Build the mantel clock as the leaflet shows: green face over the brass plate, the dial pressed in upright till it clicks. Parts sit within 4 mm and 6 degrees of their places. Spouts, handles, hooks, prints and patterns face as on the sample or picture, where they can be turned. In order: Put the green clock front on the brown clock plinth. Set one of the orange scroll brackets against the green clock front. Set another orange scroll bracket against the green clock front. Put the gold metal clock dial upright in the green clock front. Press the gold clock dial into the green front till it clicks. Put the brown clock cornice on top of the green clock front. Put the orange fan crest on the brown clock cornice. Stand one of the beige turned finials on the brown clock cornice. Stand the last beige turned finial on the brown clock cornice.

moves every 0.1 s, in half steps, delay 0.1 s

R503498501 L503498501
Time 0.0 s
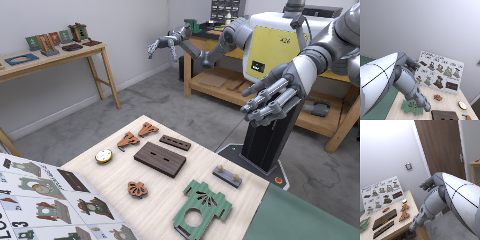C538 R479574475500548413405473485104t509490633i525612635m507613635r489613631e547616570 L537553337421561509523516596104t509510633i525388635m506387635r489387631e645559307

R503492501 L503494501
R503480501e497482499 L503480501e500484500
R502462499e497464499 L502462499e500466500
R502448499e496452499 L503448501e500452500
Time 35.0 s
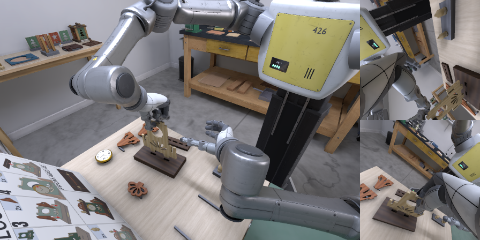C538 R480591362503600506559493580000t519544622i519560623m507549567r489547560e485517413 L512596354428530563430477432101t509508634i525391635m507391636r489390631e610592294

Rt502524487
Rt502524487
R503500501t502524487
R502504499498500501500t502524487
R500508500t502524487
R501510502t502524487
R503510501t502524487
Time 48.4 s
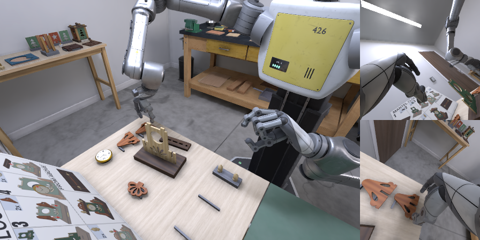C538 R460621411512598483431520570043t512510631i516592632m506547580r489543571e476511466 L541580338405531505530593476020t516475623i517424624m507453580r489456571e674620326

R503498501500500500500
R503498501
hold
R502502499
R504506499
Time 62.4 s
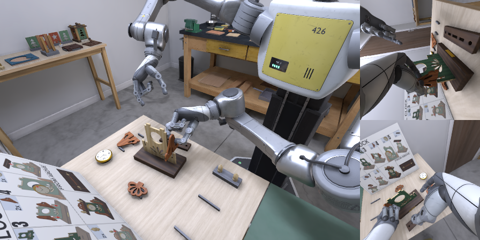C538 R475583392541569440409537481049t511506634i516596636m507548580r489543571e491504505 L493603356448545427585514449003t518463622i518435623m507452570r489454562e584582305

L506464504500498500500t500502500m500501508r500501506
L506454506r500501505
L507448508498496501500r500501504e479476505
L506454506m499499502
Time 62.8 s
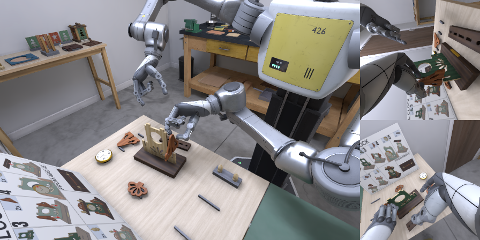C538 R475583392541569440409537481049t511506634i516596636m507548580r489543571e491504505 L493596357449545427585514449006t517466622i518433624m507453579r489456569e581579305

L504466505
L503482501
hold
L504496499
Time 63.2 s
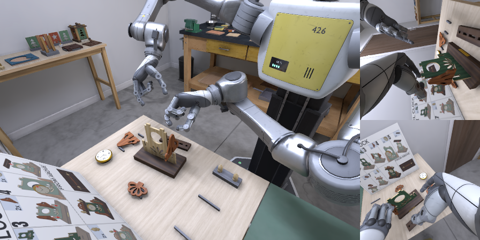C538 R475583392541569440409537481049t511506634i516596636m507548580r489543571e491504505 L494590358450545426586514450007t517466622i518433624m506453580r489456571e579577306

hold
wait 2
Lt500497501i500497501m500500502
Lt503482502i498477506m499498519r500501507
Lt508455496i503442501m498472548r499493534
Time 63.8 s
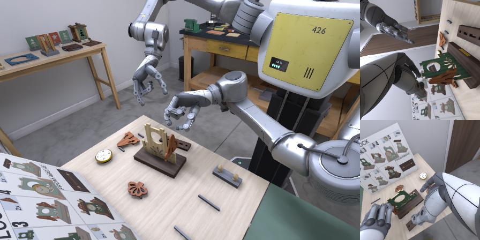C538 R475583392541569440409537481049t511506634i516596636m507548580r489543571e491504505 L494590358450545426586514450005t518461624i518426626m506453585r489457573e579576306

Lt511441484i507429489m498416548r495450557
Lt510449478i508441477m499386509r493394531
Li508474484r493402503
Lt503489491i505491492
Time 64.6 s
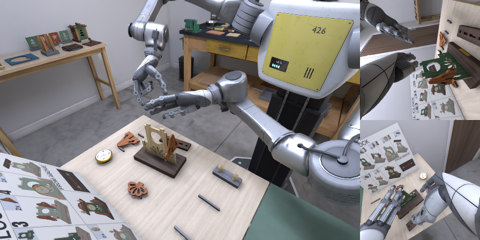C538 R475583392541569440409537481049t511506634i516596636m507548580r489543571e491504505 L494590358450545426586514450017t529404605i521375629m504366631r482365622e579576306

Lt494546484i498573506m502586455r507592457
Lt497530483i501541498m502542449r505555447
Lt500509486i501516497r502515465
Lt500503494i500504499m501502491
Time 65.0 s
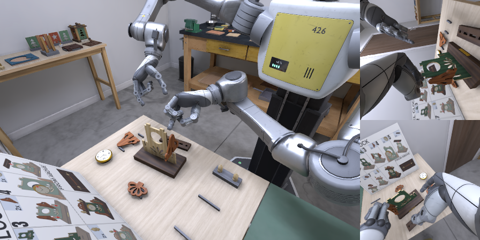C538 R475583392541569440409537481049t511506634i516596636m507548580r489543571e491504505 L494590358450545426586514450000t523450590i518444636m506452583r489457578e579576305

Lt500503498i500504499r501500493
L502500499t500502499i500504499
L501502496500498500500t500502499m500500499r500499496
L499504490
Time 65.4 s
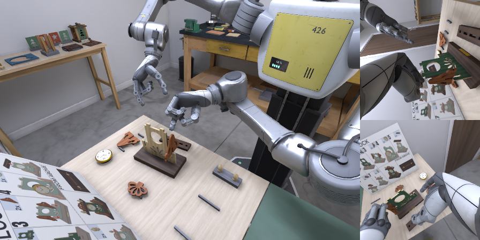C538 R475583392541569440409537481049t511506634i516596636m507548580r489543571e491504505 L493590358450545426586514451000t522452587i519448635m507453581r490457572e579577306

L498506488
L498508488
L500508494
L501510496
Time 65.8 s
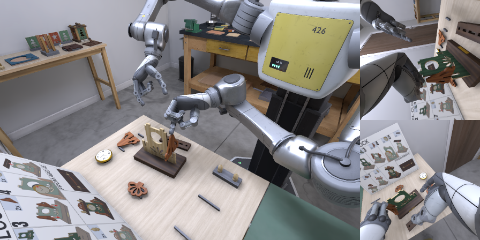C538 R475583392541569440409537481049t511506634i516596636m507548580r489543571e491504505 L493592356450545426586514451000t522453587i519449634m507453580r489456571e581577305

L501512497
L501514497
L501518496
L499520496
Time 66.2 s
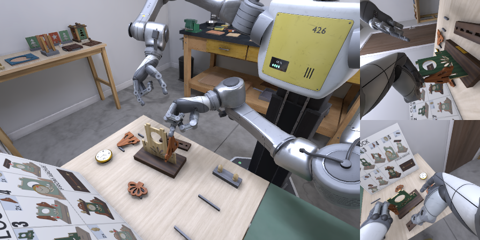C538 R475583392541569440409537481049t511506634i516596636m507548580r489543571e491504505 L492595355450545426586514451000t522453587i519449634m507453580r489456571e582579305

L499522498
L502522499e501504502
L504522501
L504522501
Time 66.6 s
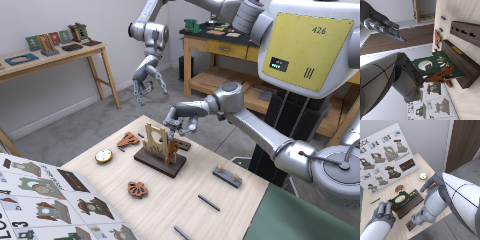C538 R475583392541569440409537481049t511506634i516596636m507548580r489543571e491504505 L492599355450545426586514451000t522453587i519448634m507453580r489456571e582580305

L504522501
L504522501
L503522503
L503524503
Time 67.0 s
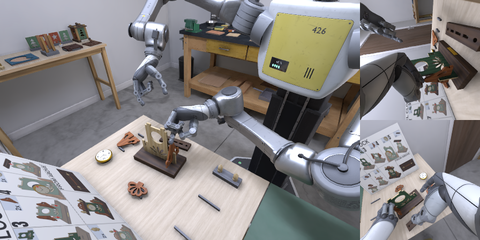C538 R475583392541569440409537481049t511506634i516596636m507548580r489543571e491504505 L492603355450545426586514451000t522453587i519448635m507453580r489456571e583582306

L504524501
L504522499
L501522497
L501518497
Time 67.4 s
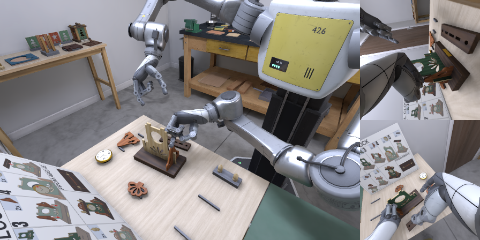C538 R475583392541569440409537481049t511506634i516596636m507548580r489543571e491504505 L492606356450544426586515451000t522453587i518448635m507453580r489456571e584584306

hold
L501508497
L502494499e493490498
L507480508
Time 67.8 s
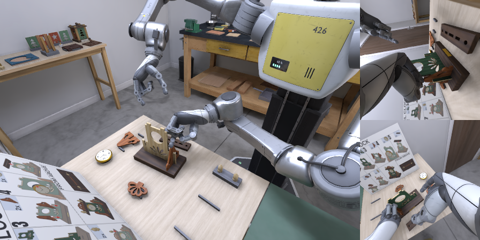C538 R475583392541569441409537481049t511506634i516596636m507548580r489543571e491504505 L492606356450545426586514451000t522453587i518447635m507453580r489456571e584584306

L518470521i500502499
L526466531
L524472528i500499500
L515484518i500498501
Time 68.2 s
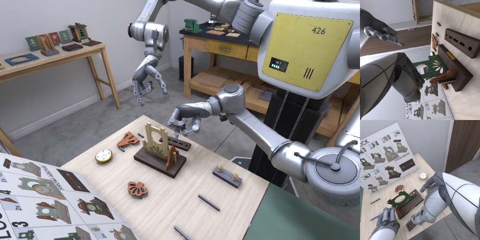C538 R475583392541569440409537481049t511506634i516596636m507548580r489543571e491504505 L496600361450545426586514451000t522453587i519451633m507453580r489456571e582583308

L507494508i500498501
hold
Li499498501
hold
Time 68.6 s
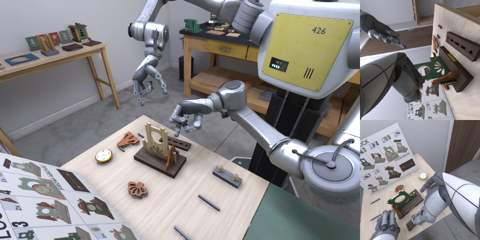C538 R474583392541569441409537481049t511506634i516596636m507548580r489543571e491504505 L496600362450545426586514451000t522453587i519449634m507453580r489456571e581583309

Lt500499502i499496501
Lt498501519i498481505
Lt493519541i497461505
Lt489543544i497450501
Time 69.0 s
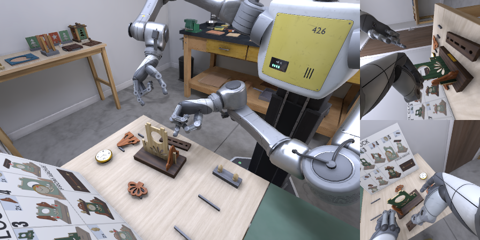C538 R475583392541569440409537481049t511506634i516596636m507548580r489543571e491504505 L496600362450545426586514451000t520455607i517432638m507453580r489456571e581583309

Lt489554526i500456496
Lt493538507
Lt497518498i501489497
Lt499507499
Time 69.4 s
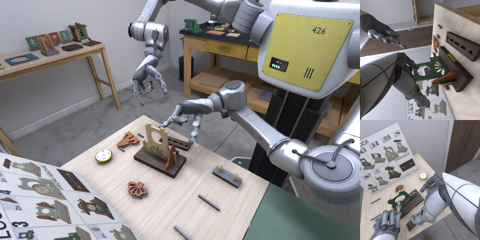C538 R475583392541569440409537481049t511506634i516596636m507548580r489543571e491504505 L496600362450545426586514451070t509506634i517389635m507453580r489456571e581583309

hold
R502500499503502501500t500503498i500498499 L505498502t501495501i500503501
R500504500504504501500t500505500i500497500 L508496510502504499500t502490501i500506501
R495510498507510502500t501515499i501487500m500500498r500500498 L514496521504510499500t502488500i500509500
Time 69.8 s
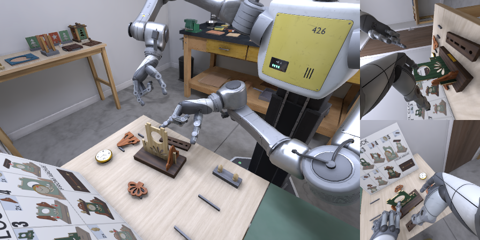C538 R474583392540570441409537483046t512509633i516594635m507548580r489543571e491504505 L497600363450545426586514450065t510504634i517393636m507453580r489456571e581584309

R489516498512516504500t500502500i500498500m500499500r500500501 L519496531508516497500t502490500i500510500e504494492
R482524498518522504500t500497499i500501498r500500501 L524496538509520497500t502491498i500510499e505494490
R478530497521528505500 L526494540509520497500t502491495i499510496e507496489
R475534496523530507500 L523496535508518497500t502490491i499510492
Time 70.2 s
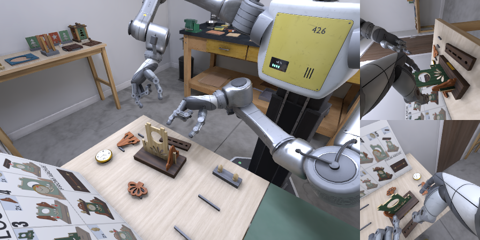C538 R470589392530577444407536500042t512510632i516592634m507547580r489543571e488502497 L500599370442550436579515441044t512490632i517407635m507453580r489456571e582583307

R475534494523530507500 L515498524506512500500t503490490i500510490
R473536495525530506500e472492419 L509500514504508501500t502490493i500509492
R473536497525530506500 L506498504t502491497i501509496
R475534494527530505500 Lt499501503i500502500
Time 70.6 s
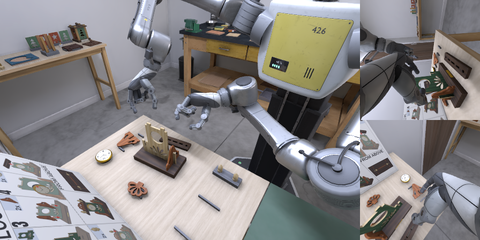C538 R463597392516587453408531525044t512509632i516592634m507547580r489544571e482501483 L502599374438552441575517436026t515478622i516420624m507453580r489456571e583583307

R477536493527530505500 Lt500491500i502511496m500500498r500500498
R475538494525530506500 Lt499505500i500503499m500500501r500501500
R475538496525528506500 Lt500501498i500502500m500500501
R475538496527528505500 Lt500503499m500500501r500500501
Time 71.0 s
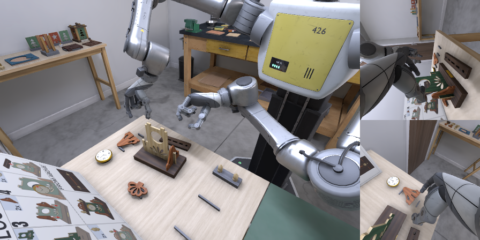C538 R457605391504594467415521549044t512509632i516592634m507547580r489544571e478503466 L502599374438552441575517436024t515479623i517425623m507453580r489457571e583583307

R475538494527528503500 Lt501498499
R474538492525528504500 Lt501496499
R475540494525528504500 Lt500492498i501508497m500500499r500500499
R479538495523524505500 Lt501484496i503516494m500500496r500500497
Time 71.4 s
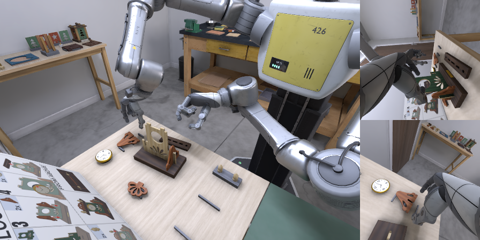C538 R450614391497599484427509567044t512509632i516592634m507547580r489544571e476509449 L502599374438552441575517436019t516475622i517426623m507453580r489457571e583583307

R483536495518518504500 Lt500500501i500499500m500500501r500500501
R490528497511512502500 Lm500500502r500500501
R496520499507506502500 Lt499507502m500500502
R500510500 Li499496501
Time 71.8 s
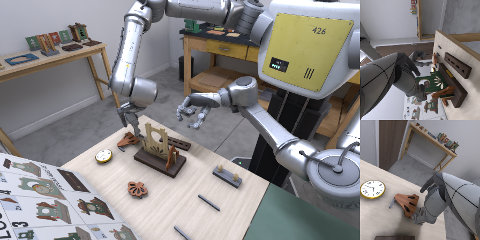C538 R447620390495600495434500575044t512509632i516592634m507547580r489544571e476515440 L502599374438552441575517436018t516474622i518426623m507453580r489457571e583583307

hold
hold
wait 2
R502498499500502500500
hold
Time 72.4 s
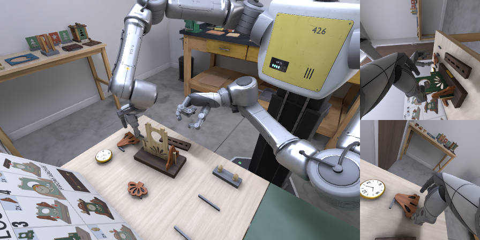C538 R447621390494600495434500575044t512509632i516592634m507547580r489544571e476516439 L502599374438552441575517436019t516474622i517424623m507453580r489457571e583583307

hold
hold
R504502501
R504506501
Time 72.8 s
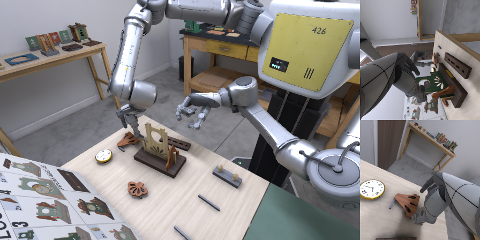C538 R447621390495600495434500575044t512509632i516592634m507547580r489544571e476516439 L502599374438552441575517436019t516474622i517424623m507453580r489457571e583583307

R502512499
R502516499
R502520499498498501500
R502518499
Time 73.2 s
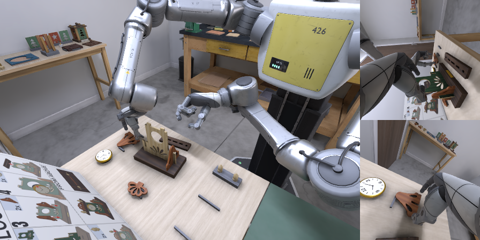C538 R447625390495600495434501575044t512509632i516592634m507547580r489544571e476519438 L502599374438552441575517436019t516474622i517424623m507453580r489457571e583583307

R502514499
R502510499
R502508499 L504500499
hold
